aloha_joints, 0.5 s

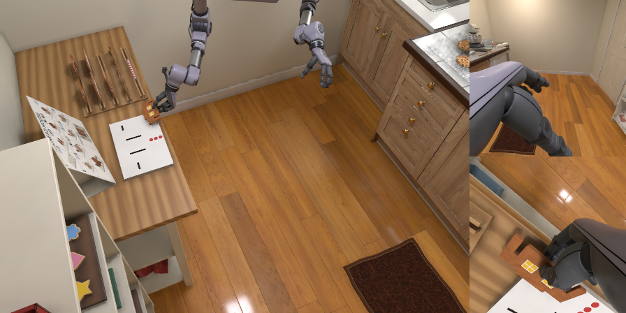R joints -12 3 98 -22 -71 -117, 362 -419 47, 49 -77 -42, -23 35 -91, 2, tips 16 42 122, 22 59 125, 5 58 124, -12 42 56, -28 39 51. L joints -52 8 138 -35 -28 90, 297 301 244, 63 -29 -72, -63 -74 -25, 96, tips 15 12 123, 26 -105 124, 5 -106 125, -16 -106 122, -40 -102 103. Torso joints 713. Base. Camera 1584 131 1425, -58 -8 -81, -12 99 -1
[-0.907, 0.139, 2.407, -0.614, -0.488, 1.578, 1.00, 0.015, 0.012, 0.123, 0.026, -0.105, 0.124, 0.005, -0.106, 0.125, -0.016, -0.106, 0.122, -0.040, -0.102, 0.103, -0.215, 0.056, 1.702, -0.386, -1.245, -2.039, 0.02, 0.016, 0.042, 0.122, 0.022, 0.059, 0.125, 0.005, 0.058, 0.124, -0.012, 0.042, 0.056, -0.028, 0.039, 0.051, 0.713, 0.000, 0.000, 0.000]

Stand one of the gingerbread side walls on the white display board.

[-0.907, 0.135, 2.408, -0.612, -0.487, 1.573, 1.00, 0.015, 0.012, 0.123, 0.026, -0.105, 0.124, 0.005, -0.106, 0.125, -0.016, -0.106, 0.122, -0.040, -0.102, 0.103, -0.241, 0.030, 1.801, -0.465, -1.278, -2.054, 0.00, 0.018, 0.056, 0.116, 0.021, 0.049, 0.122, 0.005, 0.049, 0.120, -0.012, 0.043, 0.055, -0.028, 0.040, 0.051, 0.713, 0.000, 0.000, 0.000]
